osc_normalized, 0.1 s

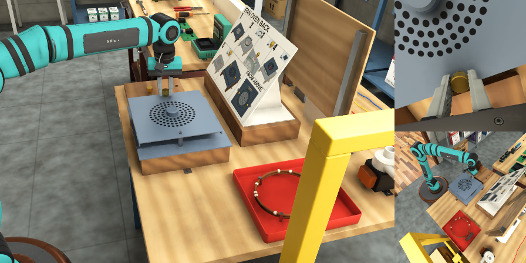R 745 -46 984, 0 0 -100, -80 60 0, 23. Camera 26 -944 1649, 57 58 -59, 73 -68 3

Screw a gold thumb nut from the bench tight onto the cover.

[0.001, -0.003, 0.003, 0.000, 0.000, -0.333, 0.99]
